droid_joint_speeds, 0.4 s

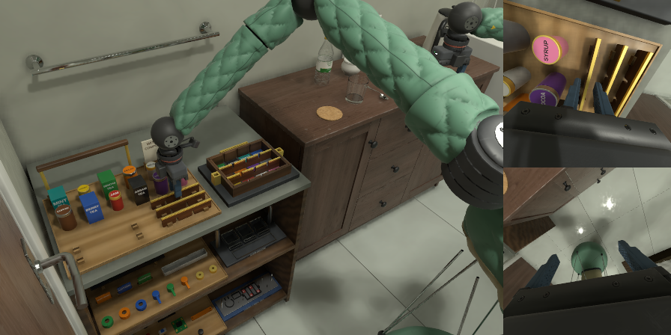R joints 83 44 -78 123 -91 99 -102, 631 -114 1018, 0 0 -100, 0 -100 0, 110. L joints 108 12 129 98 73 47 10, 572 763 791, 0 0 -100, -95 -30 0, 24. Torso joints 647. Base. Camera -303 789 1609, 73 -22 -65, -26 -96 3

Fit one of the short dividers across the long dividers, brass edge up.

[0.00, 0.00, 0.00, 0.00, 0.00, 0.00, 0.00, 0.00, -0.04, 0.02, 0.04, -0.01, 0.05, -0.05, -0.03, 0.78, 0.000, 0.000, 0.000, 0.000]
